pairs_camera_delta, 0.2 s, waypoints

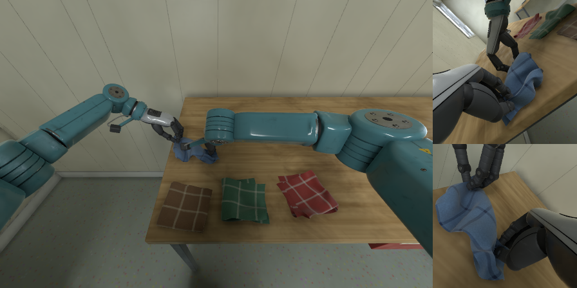R -19 26 556, 0 70 71, -12 -71 70, 3, tips 17 42 120, 21 58 123, 5 61 123. L -156 -18 580, 27 68 69, -96 22 16, 0, tips 17 -45 122, 24 -58 125, 5 -58 125. Base. Head 0 45. Camera 1225, 0 -71 -71

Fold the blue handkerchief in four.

R: position x=+0 y=+2 z=-1 rotation rx=-0.1 ry=+0.0 rz=+0.0 grip=+12 thumb thumb_x=-2 thumb_y=-11 thumb_z=+4 index index_x=+0 index_y=+5 index_z=+2 middle middle_x=+0 middle_y=+3 middle_z=+2 | L: position x=+0 y=+0 z=+0 thumb thumb_x=+3 thumb_y=-29 thumb_z=-16 index index_x=-5 index_y=+22 index_z=-11 middle middle_x=+0 middle_y=+12 middle_z=-6 | base forward=+0 left=+0 turn_left=+0.0
